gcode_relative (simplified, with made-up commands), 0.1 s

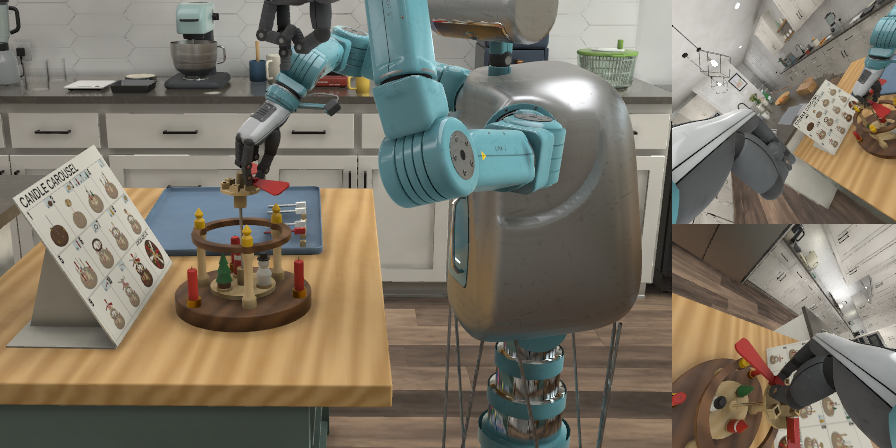R 511 -31 256, 16 -13 -98, 67 74 1, 1, tips 16 35 124, 16 57 126, 7 45 63. L 421 316 502, 23 -12 -97, -87 42 -25, 0, tips 21 -44 80, 17 -47 124, 6 -43 74. Base. Camera 327 1444 626, 2 -96 -30, -100 -2 0

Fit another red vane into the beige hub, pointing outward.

T1 G91 G1 X-1.4 Y-2.0 Z0.1 A-0.2 B0.2 C4.2 S0.0
T1 M100 (thumb) -1.4 -1.2 0.0
T1 M100 (index) 0.6 -1.1 -0.5
